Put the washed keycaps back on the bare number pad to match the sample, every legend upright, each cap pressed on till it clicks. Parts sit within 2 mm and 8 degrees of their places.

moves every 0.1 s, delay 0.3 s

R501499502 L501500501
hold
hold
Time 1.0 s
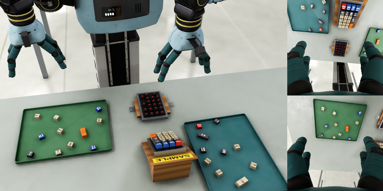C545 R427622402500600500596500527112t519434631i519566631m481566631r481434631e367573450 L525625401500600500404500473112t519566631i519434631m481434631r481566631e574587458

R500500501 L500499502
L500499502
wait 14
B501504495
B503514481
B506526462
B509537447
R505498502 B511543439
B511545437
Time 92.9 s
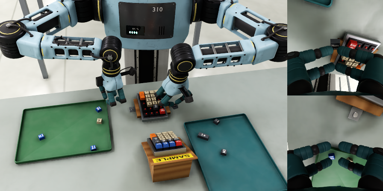C545 R467688430494600496551500414013t519485609i519514609m481514609r481486609e398627440 L521684429494599515408500462006t519511609i519489609m481492607r481508607e602626436

L495501504500505501500
R497500499 Li500504498
Lm500499500r500501500
R500500501
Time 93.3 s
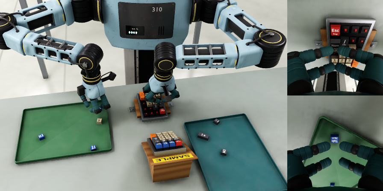C545 R454690425495600496563500422014t519485609i519515609m481515609r481485609e386627453 L513686433497598517402500482006t519511609i519489609m481493607r481507607e591627429

hold
hold
Li500504497m500501500r500499500
R502500501 L502500500
hold
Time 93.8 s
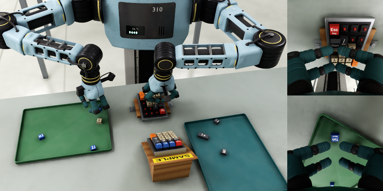C545 R454690425494600496563500423014t519485609i519515609m481515609r481485609e386627453 L513686433497598517401500483006t519511609i519489610m481492608r481508607e591627429

hold
R501499501
hold
hold
L500505503500499500500i500503497
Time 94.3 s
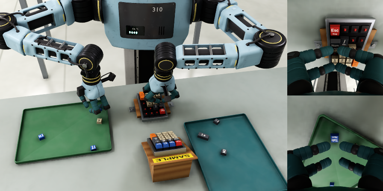C545 R454690425494600496563500423014t519485609i519515609m481515609r481485609e386627453 L513686433497598517401500483006t519511609i519489609m481493608r481507608e591627429

R500501501 L500510505t500498499m500499500r500501500
R500505501 L500512505500498500500
R499511501500501499500 L500511504
R499513501 Li500504498m500501500r500499500
R500512501 Li500503498
R500507501 L501499501t500499500i500501500m500501500r500499500
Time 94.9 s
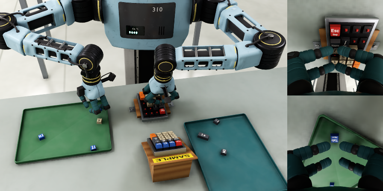C545 R454691425494600496563500423014t519485609i519515609m481515609r481485609e386627453 L513688434497598517402500482006t519511609i519489609m481492608r481508608e591629429

R501504501t500505500i500495500m500495500r500505500 L501497501t500501500i500499500m500498500r500502500
L501495500t500503500i500498500m500497500r500503500
R500501501t500503500i500498500m500498500r500503500 L500494498t500499499i500501500m500504501r500496501
Rt500502498i500496497m500496497r500504497 Lt500494497i500507496m500506497r500494497
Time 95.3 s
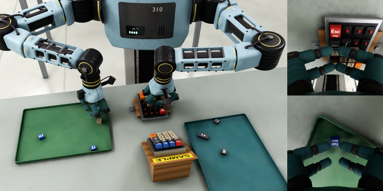C545 R454695425495600496563500422014t519485609i519515609m481515609r481485609e386629453 L513690434497598517402500481006t519511609i519489609m481492608r481508608e591629429

L500499499t500495500i500505500m500503501r500497501
Rt500502499i500496498m500496498r500504498 L501502500t500496501i500504501m500502501r500498501
Ri500495498m500497499 L501504501t500496501i500503502
R501499501t500503499m500497499r500502499 L501507501t500496497i500506496m500508495r500492495
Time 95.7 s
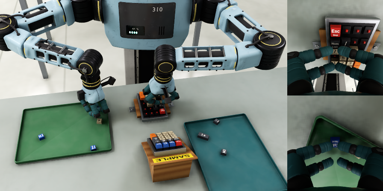C545 R454695425495600496563500422006t519489608i519511609m481511609r481490609e386629453 L513688433497598517402500481004t519510608i519490608m481494608r481506608e591629429

R501497501i500494497r500502499 L500509501t500492493i500513489m500515488r500485488
R501495501t500504498i500493496m500497498r500503498 L500509501t500489490i500517484m500518483r500482483
R501492500t500505497i500492495m500497498r500504498 L500508501i500516486
R506488499500497500500m500496498
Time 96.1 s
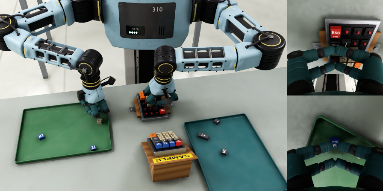C545 R454695425495600496563500422006t519489608i519511609m481507607r481493607e386629453 L513689433497598517402500481000t519506609i519494609m481494610r481506610e591629429

R513484497500493500500m500497498 L501505501
R526482495500486501500m500498499r500502499 L501498501t500491494i500515489
R540481492499479501500t500504498i500494496 L502491500501501500500
R554482491499471500500m500499499r500501499e540491457 L510487498501505500500i500515488
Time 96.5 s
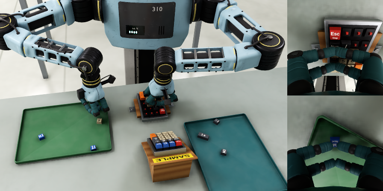C545 R454693425495600496563500422006t519489609i519511609m481506606r481494606e386629453 L513690433497599516402500481000t519504606i519495606m481495609r481505609e591630429

R563483490499466500500t500503498e549491454 L521486496500511500500
R569488491499463500500i500495497m500499500r500501500e556492456 L542490490499521500500t500495495i500510491m500511489r500489489
R571493491499462500500t500503498m500499500r500501500e561497460 L562495484498532500500t500503499i500499498m500500496r500500496
R572497491499462499500m500499500r500500501e562500466 L583499476498543501500t500509502i500491502m500491500r500509500
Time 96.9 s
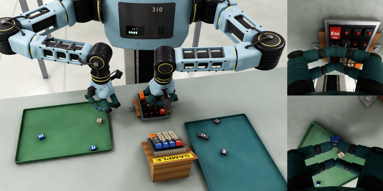C545 R465688422495600494578500437006t519489609i519511609m481506607r481494607e394627444 L514689433497599517402500483000t519505607i519495607m481495609r481505609e591629429

R572499491499463499500m500500499e562501472 L596501472498550501500t500509502i500490502m500490501r500510501
R567501492499465499500t500502499e559501479 L597506471498551500500
R559503494499469499500i500496498m500501500 L589510474497547500500
R544504496499476499500r500500499 L569511480498536499500
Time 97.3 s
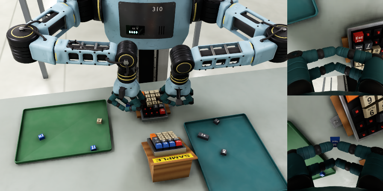C545 R487684419497600493596501474006t519489609i519511609m481507607r481493607e413625430 L531686428501599515401499513000t519509607i519493607m481493608r481507608e604627438

R530504498499483499500 L548509486498525499500
R516503499499490499500m500499500 L526505492499515499500
Ri500496497 L511502496
hold
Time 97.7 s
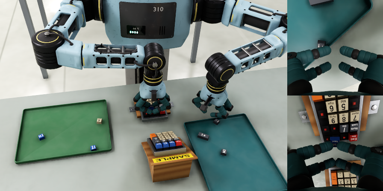C545 R508685417500600492600501509006t519489609i519511609m481508607r481493608e431625424 L560689419506599511421498561014t519515609i519485609m481485609r481515609e620626456

hold
R499499501500500499500
hold
hold
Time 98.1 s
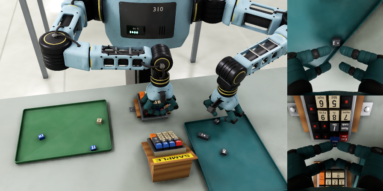C545 R512686416501600492598500518006t519489609i519511609m481507607r481493607e435626424 L567690417508599509429499571014t519515609i519485609m481485610r481515609e622627459

hold
hold
R497500501 L498499501
L497499501
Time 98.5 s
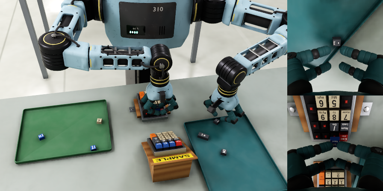C545 R512686416502600492598500518006t519489609i519511609m481507607r481492607e435626424 L567690417508599509429499571014t519515609i519485609m481485610r481515609e622627459

hold
hold
hold
hold
R500505501500499500500 L499502503500499500500t500495500i500505500m500505500r500495500
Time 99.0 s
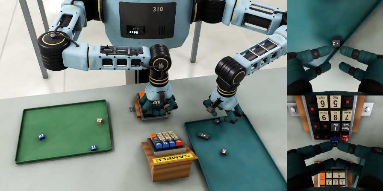C545 R511686416502600492598500518006t519489609i519511609m481507607r481492607e434626424 L566690417508599509429499571014t519515609i519485609m481485610r481515609e622627459

R500510501500499501500 L499505504499497499500
R500512501 L499508504t500495500i500505500m500505500r500495500
R500510501 L499509503t500495500i500505500m500505500r500495500
R500506501 L500509502500500500500t500495500i500505500m500505500r500495500
Rt500502499i500497498 L499509501t500495500i500505500m500505500r500495500
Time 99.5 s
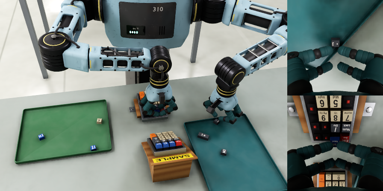C545 R511688416501600492598500518006t519489609i519511609m481507607r481492607e434627424 L566691417508599509428500569006t519511609i519489609m481488610r481512609e622627459

R499499501t500501500i500499499 L500506500t500498499i500503498m500503498r500497498
R499496500t500499500i500501500m500501500r500499500 L500504498t500495495i500509493m500509493r500491493
R499495500t500497500i500503500m500503500r500497500 L501504495t500491492i500514488m500514487r500486487
R499494500t500501500i500499500m500497502r500503502 L502503491t500489491i500517485m500517484r500483484
